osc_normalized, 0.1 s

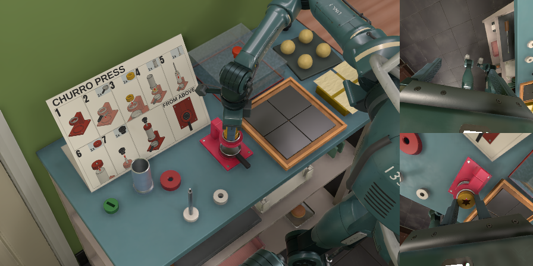R 355 -309 107, 0 -1 -100, -17 -99 1, 37. L 387 228 263, 0 0 -100, 0 -100 0, 110. Base. Camera 497 507 1242, -4 -58 -81, -100 8 0

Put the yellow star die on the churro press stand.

[-0.001, 0.004, -0.020, 0.000, 0.000, 0.000, 0.99, 0.000, 0.000, 0.000, 0.000, 0.000, 0.000, -1.00, 0.000, 0.000, 0.000]
